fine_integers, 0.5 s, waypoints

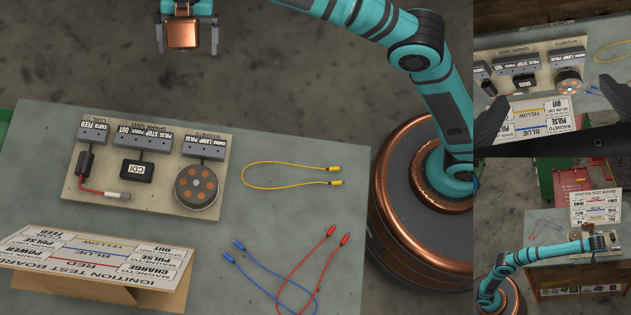R 830 297 266, -17 41 -90, -92 -39 0, 110. Base. Camera 414 952 1436, 15 -36 -92, -90 -43 1
82960,29673,26584,-23579,15694,5537,11000,0,0,0

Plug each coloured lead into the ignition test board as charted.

64844,39455,24166,-24987,12100,7753,11000,5,-5,-2
